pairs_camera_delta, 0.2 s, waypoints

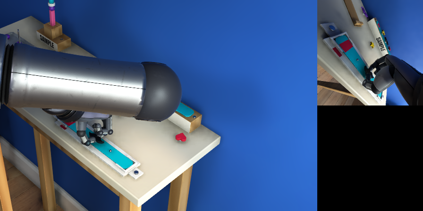R -131 78 1143, 12 86 50, 73 -41 54, 2, tips 13 27 89, 16 46 91, 5 37 56, -9 35 50. Base. Camera 1612, 6 -76 -65

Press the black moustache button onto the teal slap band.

position x=+1 y=+0 z=-1 rotation rx=-0.3 ry=+0.0 rz=+0.1 grip=-1 thumb thumb_x=+0 thumb_y=+0 thumb_z=+1 index index_x=+0 index_y=-1 index_z=+0 middle middle_x=+0 middle_y=+0 middle_z=+0 ring ring_x=+0 ring_y=+0 ring_z=+0 | base forward=+0 left=+0 turn_left=+0.0
